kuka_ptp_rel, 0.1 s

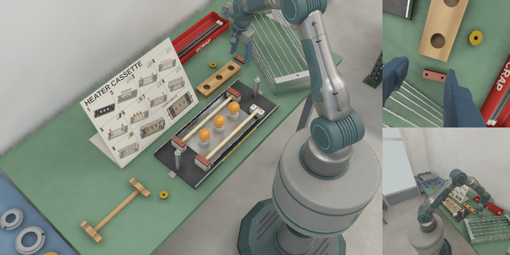R joints 20 39 94 4 41 65, 610 -204 65, 11 1 -99, 99 2 11, 64. Torso joints 173. Base. Camera -171 858 1347, 41 -41 -82, -72 -69 -2

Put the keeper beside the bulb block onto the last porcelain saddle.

PTP_REL {A1 0.31, A2 0.92, A3 -0.80, A4 0.05, A5 -0.12, A6 -0.35}
